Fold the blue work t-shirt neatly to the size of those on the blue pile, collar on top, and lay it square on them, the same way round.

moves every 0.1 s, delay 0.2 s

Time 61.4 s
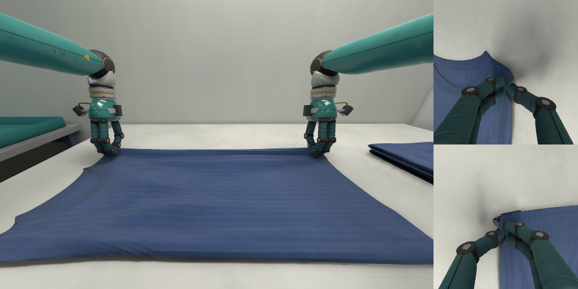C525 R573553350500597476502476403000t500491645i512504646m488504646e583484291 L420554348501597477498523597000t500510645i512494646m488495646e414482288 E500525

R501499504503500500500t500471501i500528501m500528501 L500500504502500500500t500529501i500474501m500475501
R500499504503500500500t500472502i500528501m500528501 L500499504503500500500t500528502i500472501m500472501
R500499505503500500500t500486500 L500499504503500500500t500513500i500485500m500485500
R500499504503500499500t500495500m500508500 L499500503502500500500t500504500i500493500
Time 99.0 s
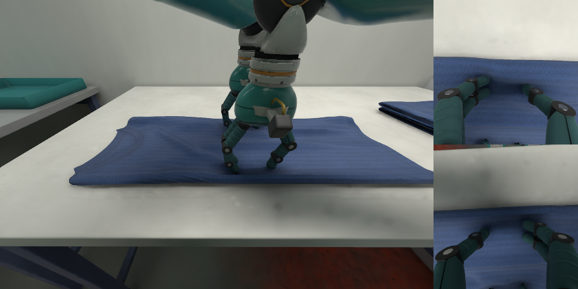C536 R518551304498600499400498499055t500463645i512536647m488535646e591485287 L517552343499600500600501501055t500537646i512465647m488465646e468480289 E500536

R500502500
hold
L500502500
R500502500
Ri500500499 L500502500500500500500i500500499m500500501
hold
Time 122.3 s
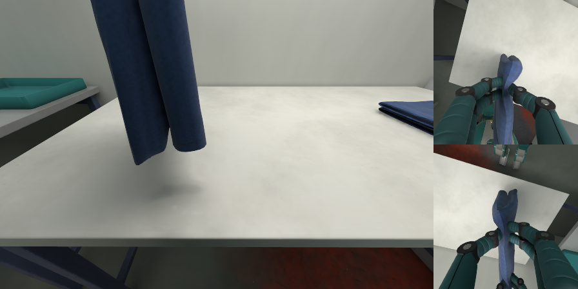C536 R483456299499599514406504466003t500491645i512510646m488511646e555418282 L469457336499599511594497535003t500509645i512489645m488490646e420423281 E500536

R530498500500488498500e528496495 L515498492501488498500
R530498500501488498500e529492491 L515498492501487498500
R529497500501488498500e528498493 L515498491502487498500
R529498501501488497500e525503496 L515498491502488499500
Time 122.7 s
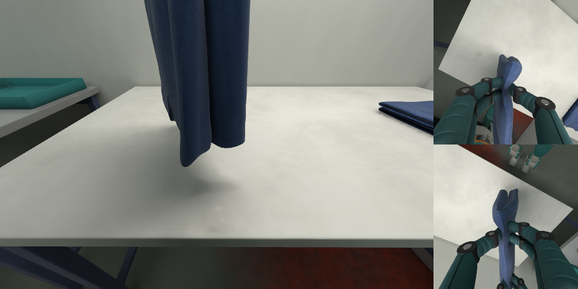C536 R496455299499599515414507449002t500491645i512510646m488511646e568418282 L476456333500599513586494551003t500509645i512489645m488490646e422421280 E500536

R528498502501488497500 L515498491501488499500
R529498502500487498500 L516499491501488498500
R528498502501487498500e526501491 L516498490502488497500
R528498502501488497500e525496487 L516498489502487497500
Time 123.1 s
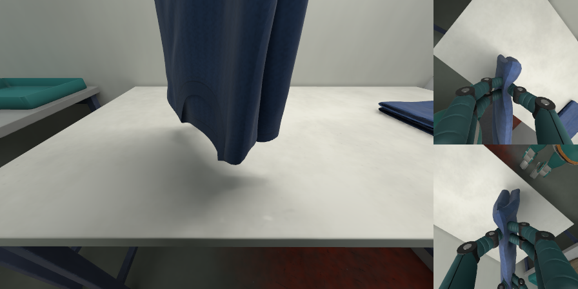C536 R509454300500598517426511434002t500491645i512510646m488511646e580419279 L483455329499599515574491567002t500509645i512489646m488490646e425419280 E500536

R527498502501488497500e523499489 L516498488501487498500
R527499503501488497500e521505491 L517499489501488498500
R527499504500488497500e522506491 L518500490501488498500
R526498503500487498500 L517498489501487498500
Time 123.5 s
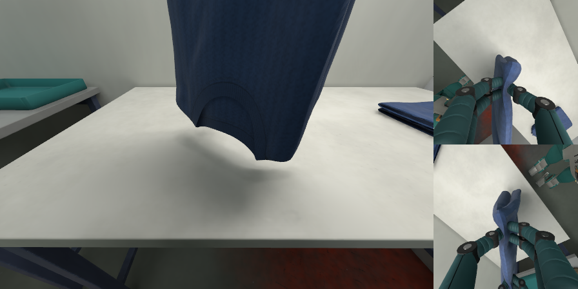C536 R522454301500598519440515421002t500491645i512510646m488511646e592420275 L490455325499598518560486579002t500509645i512489646m488490646e428417279 E500536

R525496503501487498500 L517496487502487497500
R526499503501488497500 L518499487502488497500
R525499503501488497500 L518500488501488497500
R524499504501488497500 L519499488501487497500
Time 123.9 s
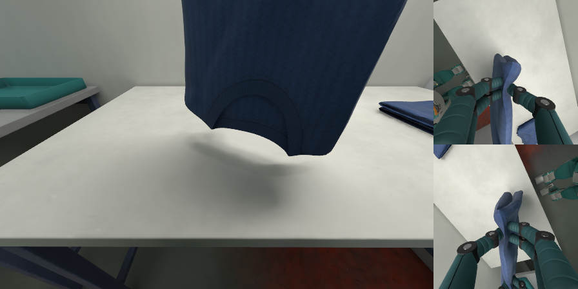C536 R532452302499598520455517413002t500491645i512510646m488511646e601422271 L497454321499598519545483588002t500509645i512489646m488490646e433414278 E500536

R523498505501488497500 L518498488501488497500
R522498504501488497500 L517499488501489498500
R520499503501489497500 L516499489501489498500
R518499503501490497500 L515499489501490497500
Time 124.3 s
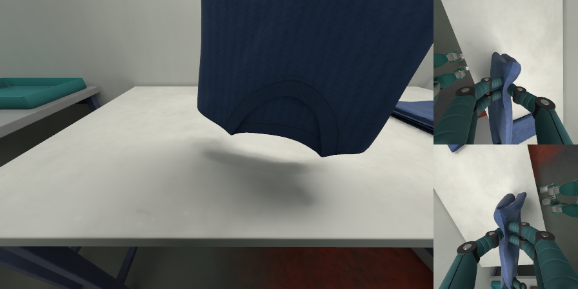C536 R544452305499598522475521405002t500491645i512510646m488511646e608425267 L506453315500598522525479595002t500509645i512489646m488490646e438412277 E500536

R516499503501491498500 L514499490501491497500
R514499503501492498500 L513499491501492498500
R512499503501493498500 L512500493501493499500
R511499502501494498500e505499493 L510500494501493498500
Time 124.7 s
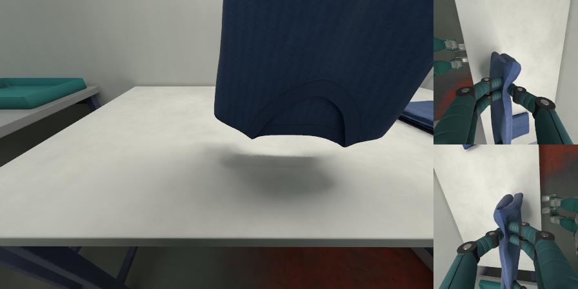C536 R553451306499597523491523403002t500491645i512510646m488511646e613428264 L513453310500597523509477597002t500509645i512489646m488489646e444409275 E500536

R509500502500495499500 L509499494500494498500
R507499501500495499500 L507499495500496499500
R506500501500496499500 L506500496500496499500
R505500501501497499500 L505500497500497499500
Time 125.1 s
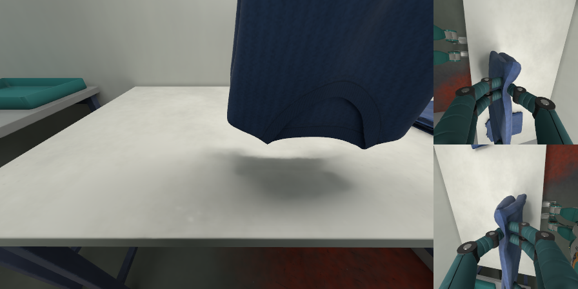C536 R557451307500597524501524403002t500491645i512510646m488511646e616429261 L518453307499597524499476597002t500509645i512489646m488489646e448408274 E500536

R503500501 L503500498
R502499501500499500500 L502499499501499500500
hold
L500500500
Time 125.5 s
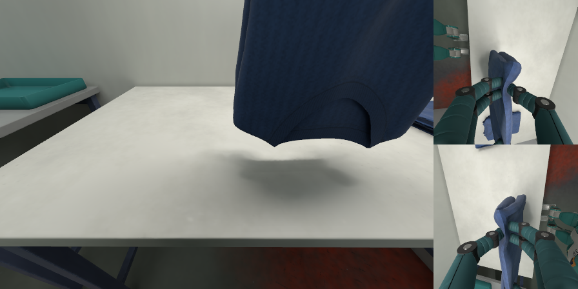C536 R559451308500597525505525403002t500491645i512510646m488511646e617429260 L520453306499597524495476597002t500508645i512489646m488489646e450408273 E500536

hold
hold
hold
hold
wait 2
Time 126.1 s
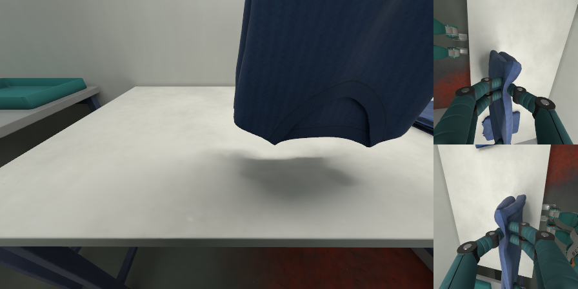C536 R560451308499597524506524403002t500492645i512510646m488511646e617429260 L521453306499597525494475597002t500509645i512489646m488489646e450408273 E500536

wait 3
E494497
E474486
E446471
E425459
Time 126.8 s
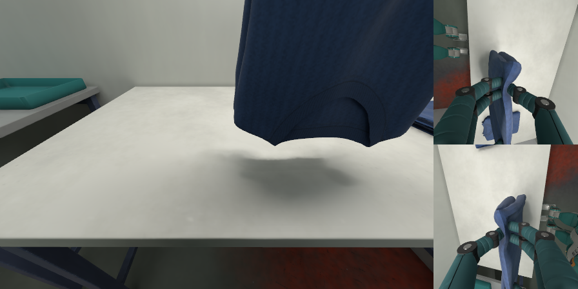C535 R559451308499597524506524403002t500492645i512510646m488511646e617429261 L520453306499597525494475597002t500509645i512489646m488489646e450408273 E500536

E422457
E442468
hold
hold
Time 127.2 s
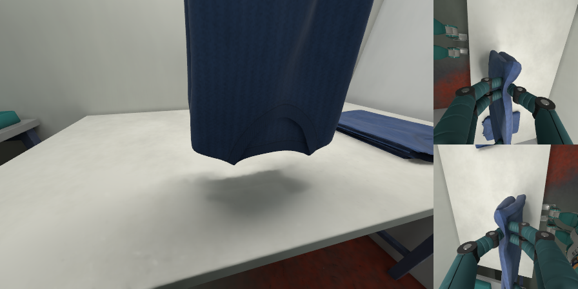C527 R536454320493597523532524408002t500492645i512510646m488511646e604433290 L499456308492597524468475591002t500509645i512489646m488489646e440411257 E484528

hold
hold
hold
hold
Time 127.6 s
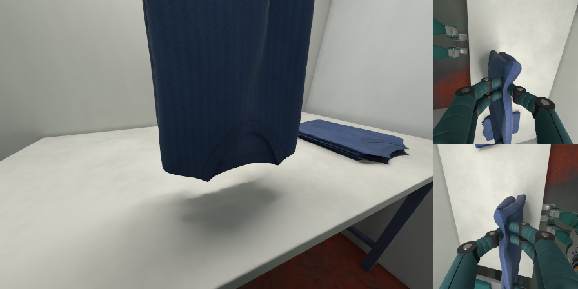C524 R526456324490597522542524412002t500492645i512510646m488511646e597434301 L490458307490597523458475587002t500509645i512489646m488489646e437412250 E478524

hold
B500499500
B500497500
B500495500
R501500500 B499492500
B498489500
B498487500
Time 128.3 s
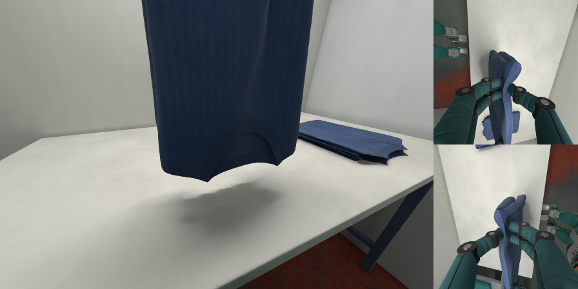C523 R525456324490597522542524412002t500492645i512510646m488511646e597434301 L490458307490597523458475587002t500509645i512489646m488489646e437412250 E478524

B498485500
B498483500
B498481500
B498478500
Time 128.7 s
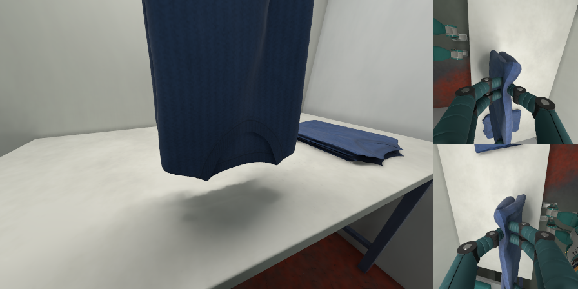C523 R525456324490597522542524412002t500492645i512510646m488511646e597434301 L490458307490597523458475587002t500509645i512489646m488489646e437412250 E478524

B497476501
B497474501
B497472500
B496471500
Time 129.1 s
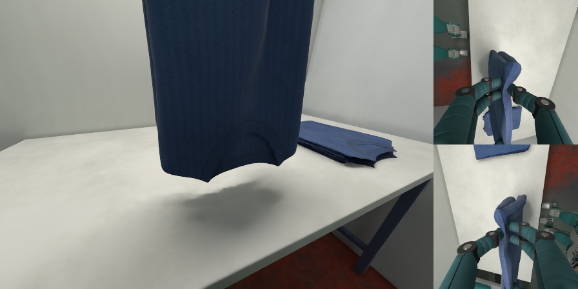C524 R525456324490597522542524412002t500492645i512510646m488511646e597434301 L490458307490597523458475587002t500509645i512489646m488489646e437412250 E478524

B496469500
B496467500
B496466500
B496465500
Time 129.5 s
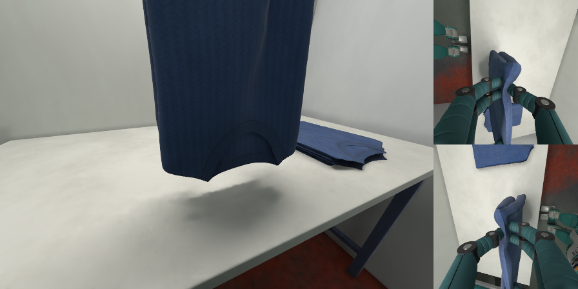C524 R525456324490597522542524412002t500492645i512510646m488511646e597434301 L490458307490597523458475587002t500509645i512489646m488489646e437412250 E478524

B496464501
B495463501
B495462500
B495462500
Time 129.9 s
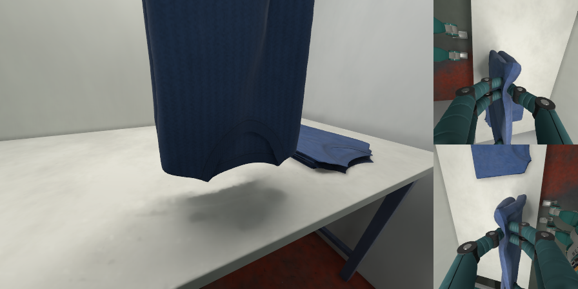C524 R525456324490597522542524412002t500492645i512510646m488511646e597434301 L490458307490597523458475587002t500509645i512489646m488489646e437412250 E478524

B495462500
B496461500
B496460500
B495460501
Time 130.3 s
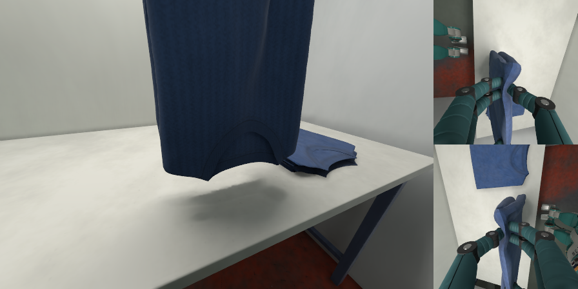C524 R526456324490597522542524412002t500492645i512510646m488511646e597434301 L490458307490597523458475587002t500509645i512489646m488489646e437412250 E478524

B495460501
B495461500
B495462500
B496463500
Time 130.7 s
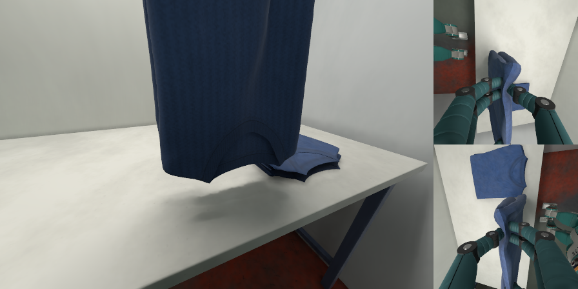C524 R526456324490597522542524412002t500492645i512510646m488511646e597434301 L490458307490597523458475587002t500509645i512489646m488489646e437412250 E478524

B496463500
B496464500
B496465501
B496466501
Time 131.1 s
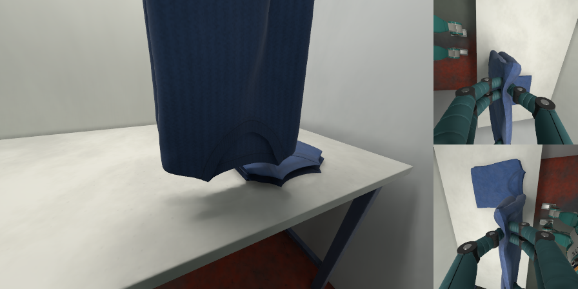C524 R525456324490597522542524412002t500492645i512510646m488511646e597434301 L490458307490597523458475587002t500509645i512489646m488489646e437412250 E478524

B496468500
B496469500
B496471500
B496473500
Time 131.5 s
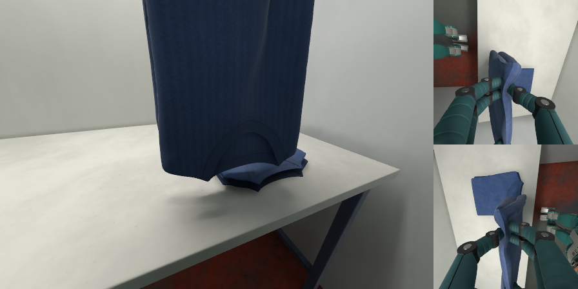C524 R526456324490597522542524412002t500492645i512510646m488511646e597434301 L490458307490597523458475587002t500508645i512489646m488489646e437412250 E478524

B497474500
B497476501
B498478501
B498481500
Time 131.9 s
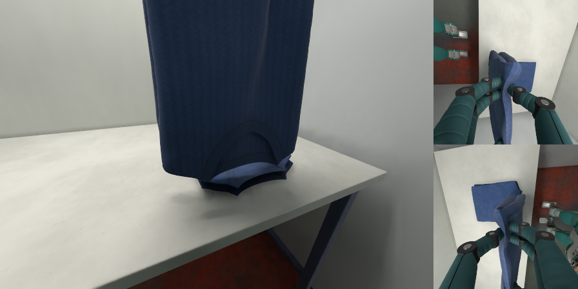C523 R525456324490597522542524412002t500492645i512510646m488511646e597434301 L490458307490597523458475587002t500508645i512489646m488489646e437412250 E478524

B498483500
B498485500
B498487500
B499490500
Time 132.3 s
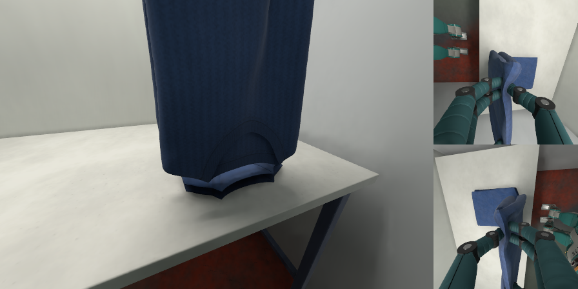C524 R526456324490597522542524412002t500492645i512510646m488511646e597434301 L490458307490597523458475587002t500509645i512489646m488489646e437412250 E478524

B499492500
B499495500
B500497500
hold
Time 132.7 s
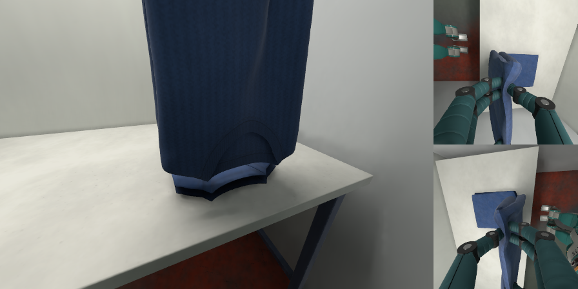C524 R526456324490597522542524412002t500492645i512510646m488511646e597434301 L490458307490597523458475587002t500509645i512489646m488489646e437412250 E478524

hold
hold
hold
hold
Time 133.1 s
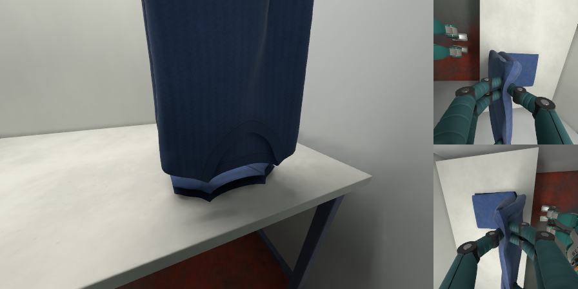C524 R526456324490597522542524412002t500492645i512510646m488511646e597434301 L490458307490597523458475587002t500508645i512489646m488489646e437412250 E478524

hold
hold
hold
hold
hold
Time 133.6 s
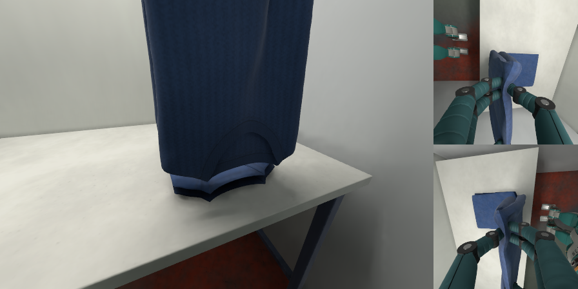C524 R525456324490597522542524412002t500492645i512510646m488511646e597434301 L490458307490597523458475587002t500509645i512489646m488489646e437412250 E478524

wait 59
R501501499 L501500499500500499500
R502502498 L502500497499500499500
R504502496 L503502495
R505503494499500499500 L505503494
R507505493 L507504493500500499500
R508506492 L508506492499500499500
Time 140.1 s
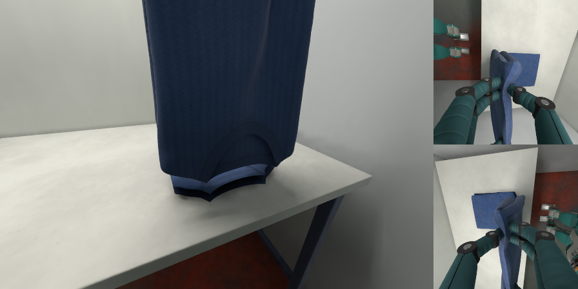C524 R526456323490597522542524412002t500492645i512510646m488511646e598434300 L491458306491597522458476588002t500508645i512489646m488489646e437412250 E478524

R509507491499500500500 L508507492
R509508492498500499500 L509509492499500500500
R509509493498500499500 L509510492498500499500t500474484
R507510494 L507510494
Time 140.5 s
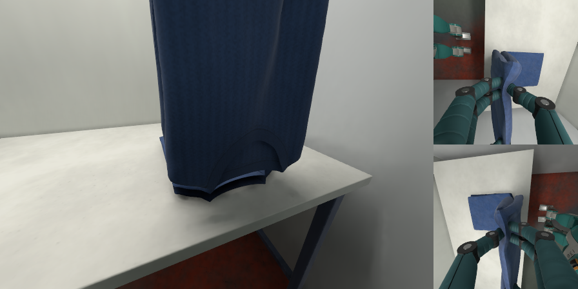C524 R529459320491597522542523412002t500492645i512510646m488511646e602435299 L494460303491597521458477588002t500508645i512489646m488489646e437412250 E478524

R505511496498500500500 L505511496498499499500
R504511497 L504511497
R502511499498499499500 L501511500498500499500
R500511502 L499511502
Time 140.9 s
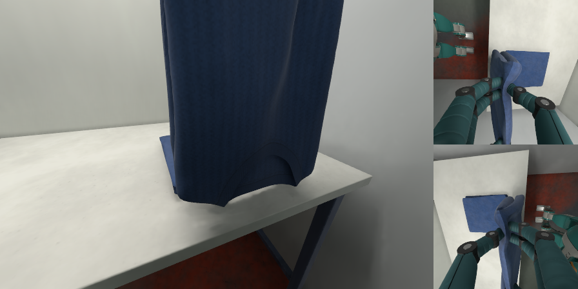C523 R533464317492598519542520412002t500492645i512510646m488511646e605437297 L498465300492598519458480588002t500508644i512489646m488489646e438414251 E478524

R498513505498500499500 L498512505498500499500
R497512508 L497512508
R496512510498500499500 L496513510499500500500
R496512511 L496512511499500500500
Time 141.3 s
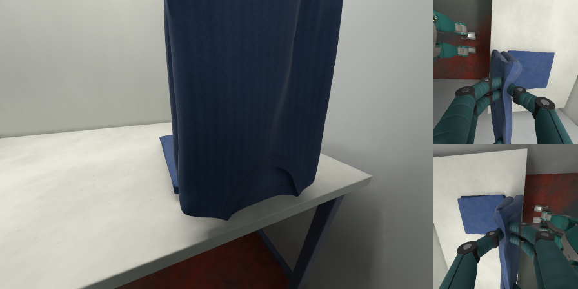C523 R533469317493598516543518411002t500492645i512510646m488511646e606439297 L498470300494598516457483589002t500508644i512489646m488489646e437416253 E478524

R496512511 L495511511499500499500
R496511510499500500500 L496510510499500499500
R496510510 L496510510
R495510510 L495510511
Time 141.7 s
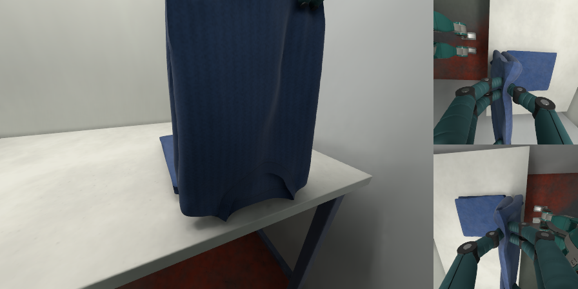C524 R531474322494599514543515411002t500492645i512510646m488511646e604441300 L496476305494599514458485589002t500508644i512489646m488489646e437420256 E478524

R495510510e495502504 L495510511
R495509511499500499500e495501504 L495510510499499500500
R495509511 L495509511
R495509511 L495509511
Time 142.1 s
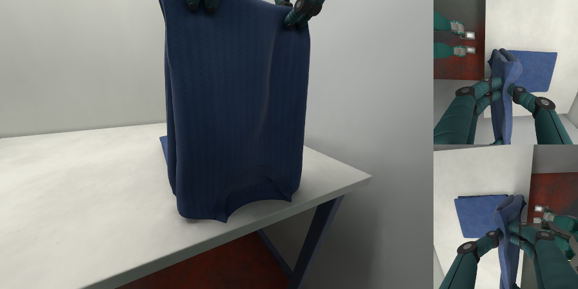C524 R530479326494599513543515411002t500492645i512510646m488511646e602443302 L494480309495599514457485589002t500508644i512489646m488489646e437423258 E478524

R495510511 L495510511500500499500
R495509511 L494508512
R494509511 L494508512500500500500
R494509511 L495509511
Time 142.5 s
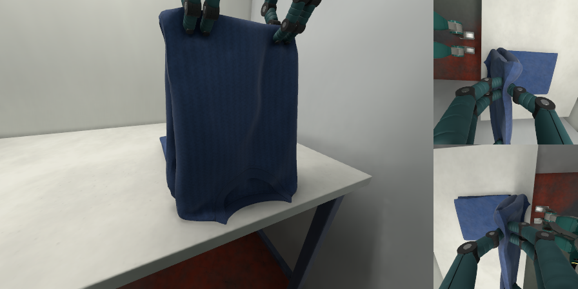C524 R527483331495599512543513410002t500492645i512510646m488511646e599444304 L491485314495599512457487589002t500508644i512489646m488489646e437427260 E478524

R495509511499500500500 L495509511499500500500
R495508512 L495509511
R495509511 L495510511
R495510510 L495509511
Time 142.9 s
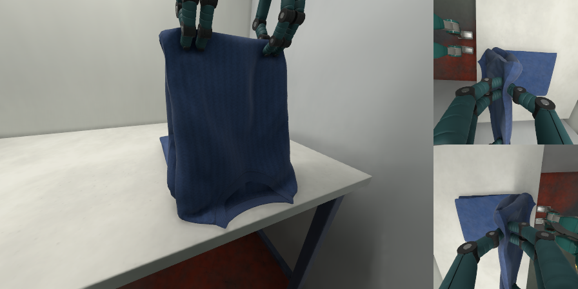C524 R524488336495599511542512410002t500492645i512510646m488511646e596447306 L489489320495599512457487590002t500508644i512489646m488489646e437430262 E478524

R495509511 L494509511
R495509511 L495509511
R495510511 L495509511
R495509511 L495509511500500499500
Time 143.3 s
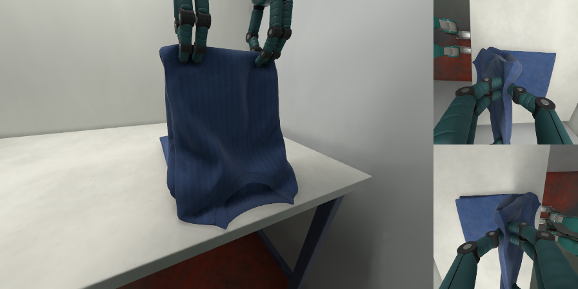C524 R522491341495599511542512410002t500492645i512510646m488511646e593449308 L487493324495599511457488590002t500508644i512489646m488489646e438434264 E478524

R495509511499500499500 L495510511
R495510510 L495510511
R495510511e493501503 L495509511
R495509511 L495509511499500500500
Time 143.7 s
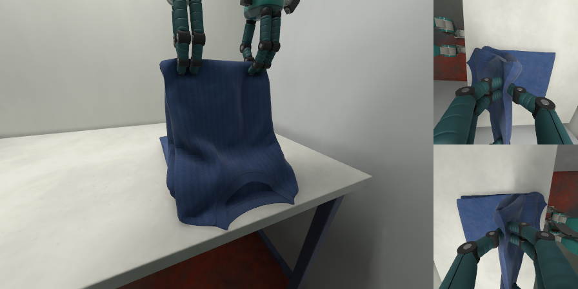C524 R520495346495599511542512410002t500492645i512510646m488511646e590451311 L484497329496599511457488590002t500508644i512489646m488489646e438438266 E478524

R495508511 L495509511
R495510511 L495510511
R495509510 L495509510
R495508509 L496509509
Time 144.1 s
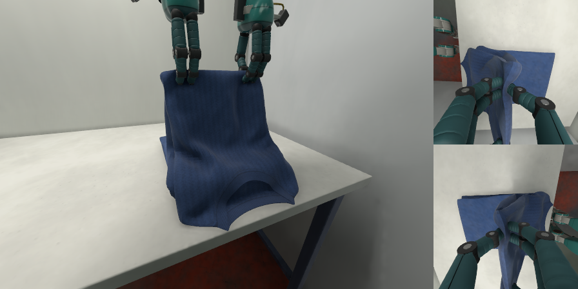C523 R518500351496599510543511410002t500492645i512510646m488511646e586452312 L482502334496599510457490590002t500508644i512489646m488489646e441442268 E478524

R496507508 L496507509
R497506508 L496506508
R497505506 L497505506
R498504504 L498504504
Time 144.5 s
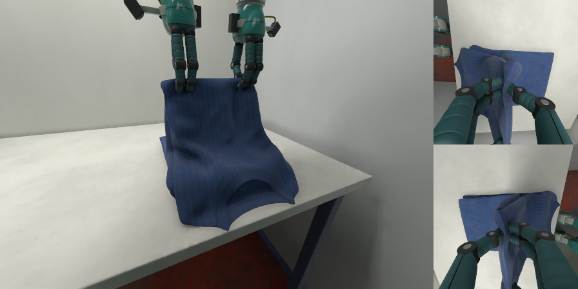C524 R516504355496599510542511410002t500492645i512510646m488511646e583454314 L480505338496599510457490590002t500508644i512489646m488489646e443446269 E478524

R499503503 L499502503
L500501502
hold
R500500500
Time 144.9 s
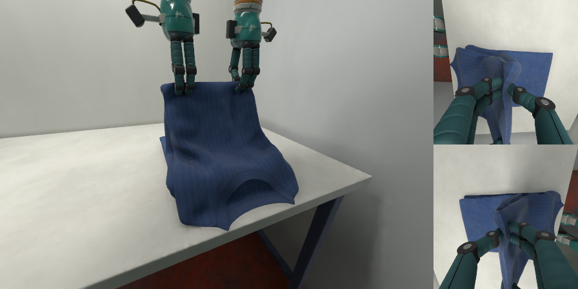C524 R514506357496599510542511410002t500492645i512510646m488511646e581456314 L479507340496599510457489590002t500508644i512489646m488489646e444447270 E478524

hold
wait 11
R500500500499499500500
hold
R500500500500500500500
